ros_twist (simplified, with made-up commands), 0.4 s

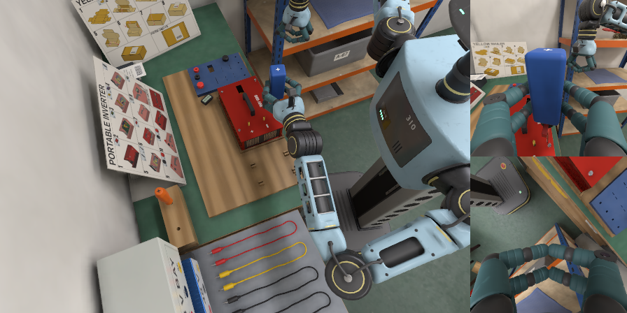R 281 -440 182, 0 0 -100, 86 -50 0, 0, tips 19 -7 108, 19 7 109, -19 7 109, -19 -6 109. L 382 -193 246, 13 -98 -16, -99 -14 1, 36, tips 19 26 130, 19 -27 131, -19 -27 131, -19 25 130. Base. Camera 519 333 896, 1 -44 -90, -99 10 -6

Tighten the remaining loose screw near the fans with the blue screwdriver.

right_twist: {linear: {x: 0.000, y: 0.000, z: 0.000}, angular: {x: 0.00, y: 0.00, z: 0.00}}
right_gripper: {position: 0.000}
right_thumb: {thumb_x: 0.000, thumb_y: 0.000, thumb_z: 0.000}
right_index: {index_x: 0.000, index_y: 0.000, index_z: 0.000}
right_middle: {middle_x: 0.000, middle_y: 0.000, middle_z: 0.000}
right_ring: {ring_x: 0.000, ring_y: 0.000, ring_z: 0.000}
left_twist: {linear: {x: -0.005, y: -0.002, z: -0.019}, angular: {x: 0.00, y: 0.00, z: 0.00}}
left_gripper: {position: 0.021}
left_thumb: {thumb_x: 0.000, thumb_y: 0.000, thumb_z: 0.000}
left_index: {index_x: 0.000, index_y: -0.002, index_z: 0.000}
left_middle: {middle_x: 0.000, middle_y: 0.000, middle_z: 0.000}
left_ring: {ring_x: 0.000, ring_y: 0.003, ring_z: 0.000}
cmd_vel: {linear: {x: 0.000, y: 0.000}, angular: {z: 0.000}}
